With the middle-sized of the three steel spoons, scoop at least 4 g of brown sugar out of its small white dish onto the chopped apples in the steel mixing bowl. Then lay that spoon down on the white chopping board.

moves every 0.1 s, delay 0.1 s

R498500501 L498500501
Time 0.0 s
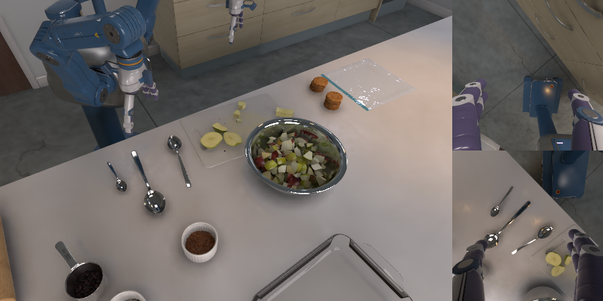C548 R450632404496600501522500598126t500425646i512574647m488574647e383604442 L516656564500600500477500403126t500575645i512426647m488426647e433601583

R497499501
L498499500
hold
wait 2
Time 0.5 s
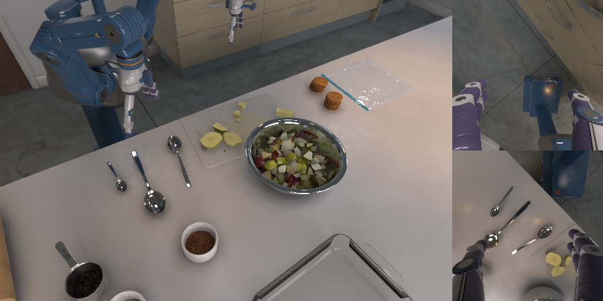C548 R450632404496600501522500598126t500425646i512574647m488574647e383604442 L516656564500600500477500403126t500575645i512426647m488426647e433601583

hold
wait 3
R498498501 L498498501
R498493501e524498499 L498493501e521504495
R497487501e523491499 L498487501e521497495
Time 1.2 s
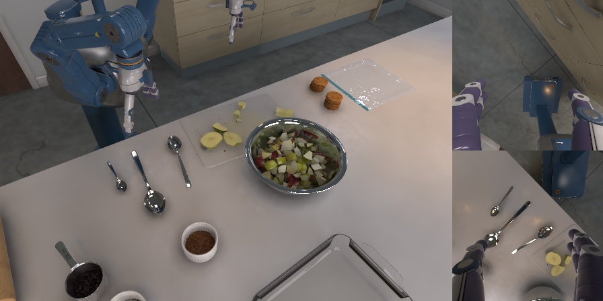C548 R450631404496600501522500597126t500425646i512574647m488574647e384604442 L516656564500600500477500403126t500575645i512426647m488426647e433601583

R497482501e523486499 L497481500e521492495
R497477501e526485500 L497475500e521491495
R497474501e528484500 L498473500e522491495
R498477501e526485500 L498477501e522491495
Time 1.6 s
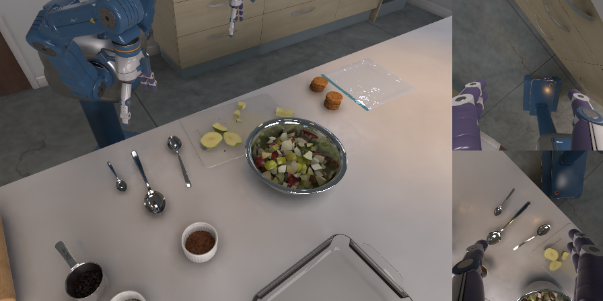C548 R450622404496600501522500597126t500425646i512574647m488574647e384597442 L516646564500600500477500403126t500575645i512426647m488426647e433594583

R498480501e525485499 L498480501e522491495
R497480501e525484499 L498479501e522490495
R497480501e525485499 L497479501e522491495
R497481501e525485499 L497480500e522491495
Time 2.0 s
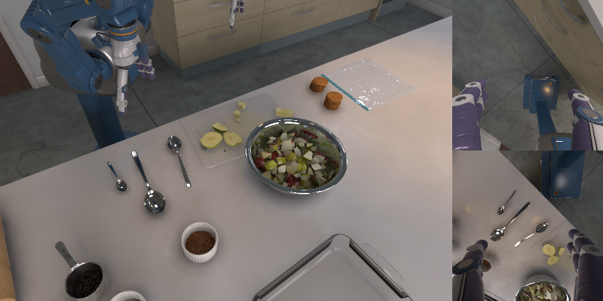C548 R450614404496600501522500598126t500425646i512574647m488574647e385589442 L516639564500600500477500403126t500575645i512426647m488426647e433585583

R497482501e525486499 L498481500e522492495
R497480501e526485499 L498479500e523491495
R497480501e526485499 L498479501e523491495
R497481501e526485499 L497480501e523491495
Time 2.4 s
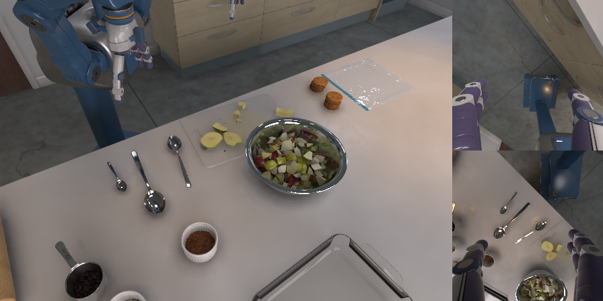C548 R450605404496600501522500598126t500425646i512574647m488574647e384580442 L516629564500600500477500403126t500575645i512426647m488426647e432577583

R497481501e526486499 L497481501e523492495
R497481501e527486499 L498480500e523492495
R497481501501500501500e527486499 L498481500e523492495
R497484501e525485498 L498483501e523491495
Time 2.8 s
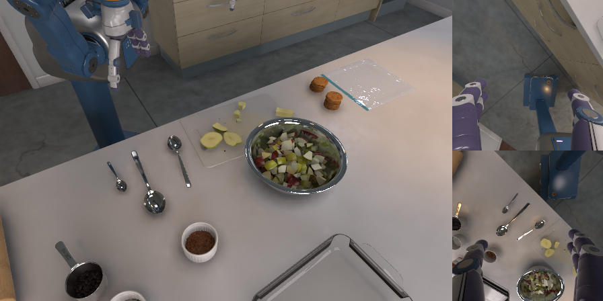C548 R450596404495600501522500598126t500425646i512574647m488574647e384571442 L516620564500600500477500403126t500575645i512426647m488426647e432568583

R497489501500500500500e522487498 L498487501e523493495
R497494501e522495499 Le523502495
L497498500
hold
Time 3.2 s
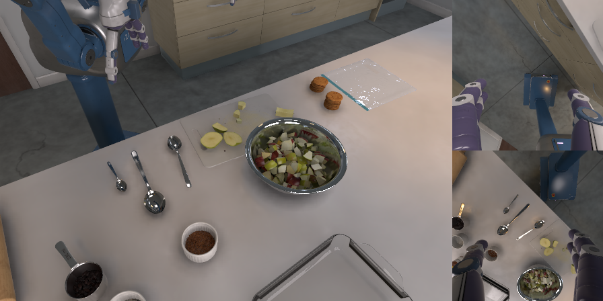C548 R450592404495600501522500598126t500425646i512574647m488574647e383564442 L516617564500600500477500403126t500575645i512426647m488426647e432561583

hold
hold
R499503501500502500500t500503500i500497500m500497500
R502508500499504500500t500512500i500488500m500488500
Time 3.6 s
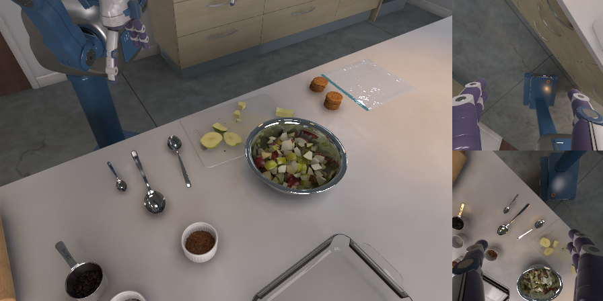C548 R450592404495600501522500597126t500425646i512574647m488574647e383564442 L516616564500600500477500403126t500575645i512426647m488426647e432561583

R507516498499507502500
R512524497499510503500t500510499i500490499m500490499
R517532495498513504500t500507499i500490499m500490499
R519537495498515505500t500506500i500489500m500489500
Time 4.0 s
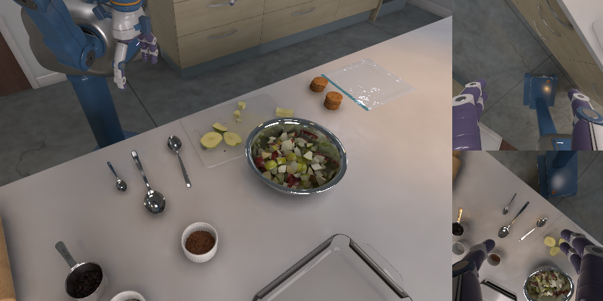C548 R455600403492600500534503594104t500438646i512560647m488560647e386565441 L516616564500600500477500403126t500575645i512426647m488426647e432561583

R518540495498515505500t500506500i500488500m500488500
R516542496497515505500t500506500i500487498m500487498
R514543496497516505500t500507500i500488494m500488494
R512543497497516504500t500508500i500487487m500487487
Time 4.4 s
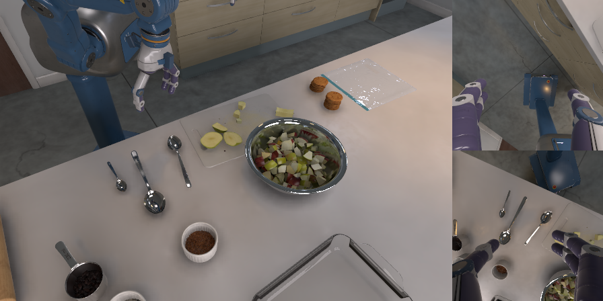C548 R464618400483599499554510584082t500446645i512545645m488545645e396569438 L516616564500600500477500403126t500575645i512426647m488426647e432561583

R510543497496515504500t500509499i500488486m500488486
R508545497496515504500t500509495i500489490m500489490
R506545498496514504500t500510492i500490496m500490496
R504545499496514504500t500510488i500490499m500490499
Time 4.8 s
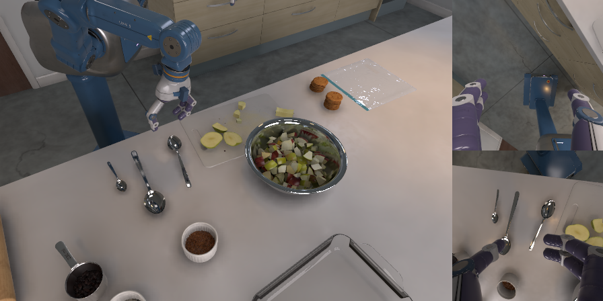C548 R469638399476597499570518569055t500457643i512529631m488529631e405575436 L516616564500600500477500403126t500575645i512426647m488426647e432561583

R502545500496514504500t500512489i500495500m500495500
R500544501496514504500t500509492i500495500m500495500
R498542501495514504500t500507496i500496500m500496500
R497541501495513504500t500506499i500497500m500497500
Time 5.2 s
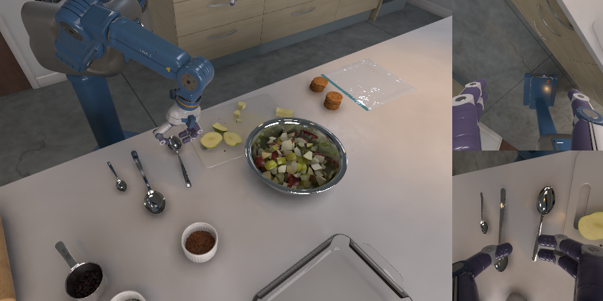C548 R471658398469595499581527552034t500470630i512521631m488521631e412581434 L516616564500600500477500403126t500575645i512426647m488426647e432561583

R496534501496510503500t500505500
R495525502497508502500t500504500
R494517502498506501500t500507498i500496498m500496498
R495509501499504501500t500502499i500498499m500498499
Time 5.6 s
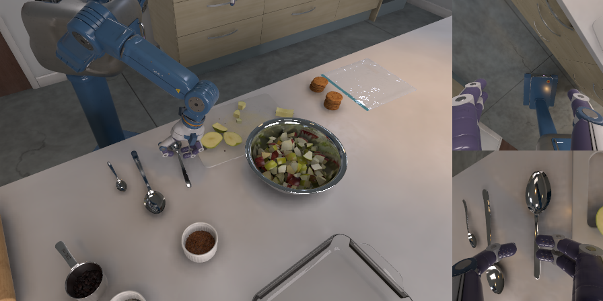C548 R471672399464593499586534538026t500476630i512519631m488519631e418587433 L516616564500600500477500403126t500575645i512426647m488426647e432561583

Rt500506498i500495498m500495498
Rt500501501i500502501m500502501
hold
hold
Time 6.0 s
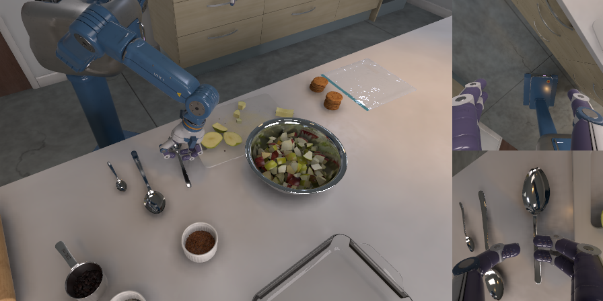C548 R471673399463593499587535536019t500481629i512517630m488517630e419588432 L516616564500600500477500403126t500575645i512426647m488426647e432561583

R496499500
hold
R495499500
hold
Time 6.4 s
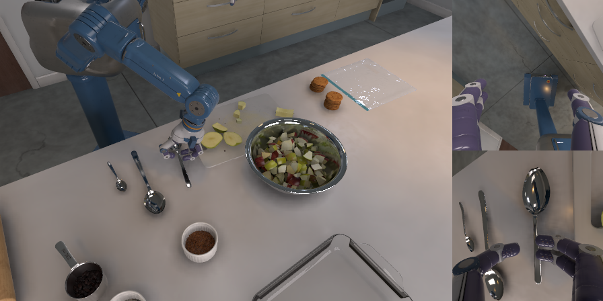C548 R471674399463593499587534536021t500480629i512519630m488519630e419588432 L516616564500600500477500403126t500575645i512426647m488426647e432561583

hold
hold
R496500501
R496502501
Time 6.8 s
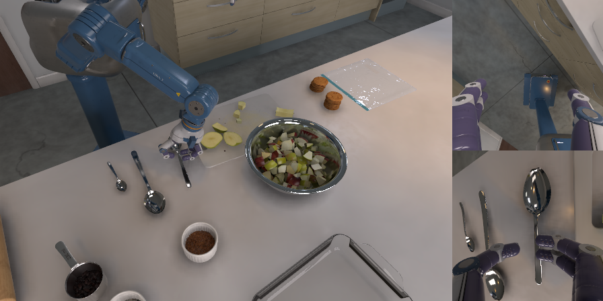C548 R470673399463593499587534536021t500480629i512519630m488519630e419588432 L516616564500600500477500403126t500575645i512426647m488426647e432561583

R496503501
R496504501500500500500
R496505501
R497505501
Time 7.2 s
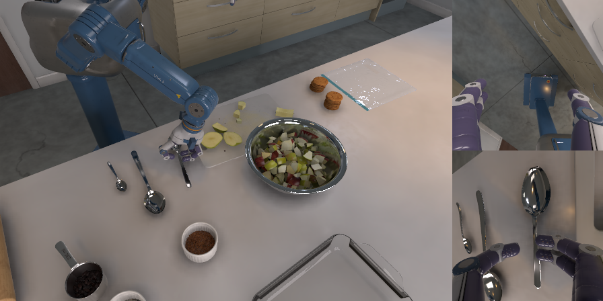C548 R470676399463593499587534536021t500480629i512519630m488519630e419588432 L516616564500600500477500403126t500575645i512426647m488426647e432561583

R497504501
R497504500
R496504500
R496503500
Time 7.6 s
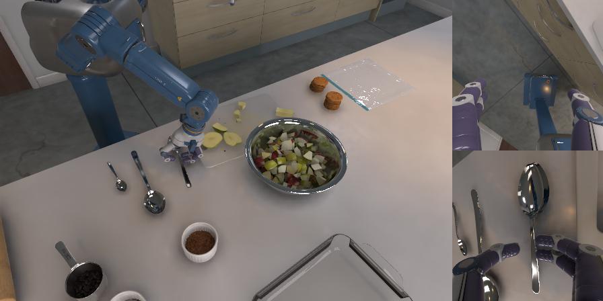C548 R470678400463593499587534536021t500480629i512519630m488519630e420589432 L516616564500600500477500403126t500575645i512426647m488426647e432561583

R496502500
R496501500
R496501500
R497501500
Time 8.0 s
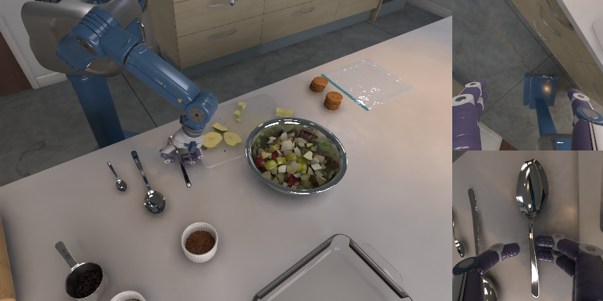C548 R470679400463593499587534536021t500480629i512519630m488519630e420590432 L516616564500600500477500403126t500575645i512426647m488426647e432561583

R497501500
R496499500 L497500500
hold
hold
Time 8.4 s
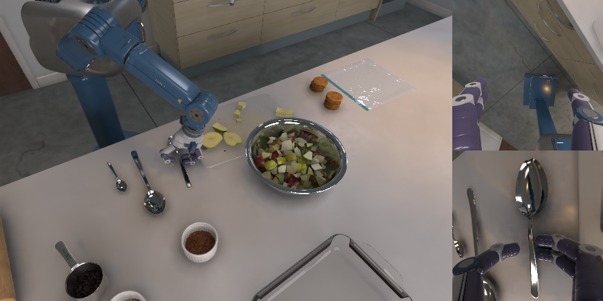C548 R470680400464593499587534536021t500480629i512519630m488519630e420590432 L516617564500600500477500403126t500575645i512426647m488426647e432561583

L498499501
hold
Rm500501501
R497499500t500505500i500495500m500496500
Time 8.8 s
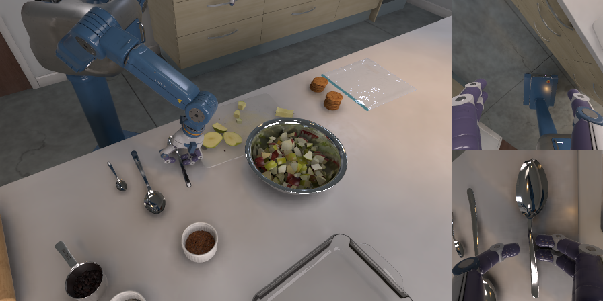C548 R470680400464593499587534536021t500480629i512519630m488519630e420590432 L516616564500600500477500403126t500575645i512426647m488426647e432561583

Rm500495500
Ri500495500m500495500
Rt500503500i500495500m500495500
Rt500503500i500495500m500495500
